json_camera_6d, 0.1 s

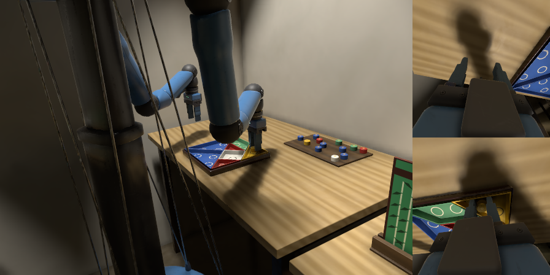R 203 37 1210, 9 94 33, 45 25 -85, 25. L -59 -101 1461, 9 94 33, 52 24 -82, 60. Base. Camera 485, -9 -94 -33
{"right": {"position": [0.203, 0.037, 1.210], "rotation": [0.887, -0.224, 0.404, 0.453, 0.253, -0.855], "gripper": 0.025}, "left": {"position": [-0.059, -0.101, 1.461], "rotation": [0.850, -0.247, 0.465, 0.518, 0.236, -0.822], "gripper": 0.060}, "base": [0.000, 0.000, 0.000]}

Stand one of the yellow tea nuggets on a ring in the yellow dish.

{"right": {"position": [0.204, 0.021, 1.206], "rotation": [0.883, -0.227, 0.411, 0.461, 0.251, -0.851], "gripper": 0.040}, "left": {"position": [-0.059, -0.101, 1.461], "rotation": [0.850, -0.247, 0.465, 0.518, 0.236, -0.822], "gripper": 0.060}, "base": [0.000, 0.000, 0.000]}
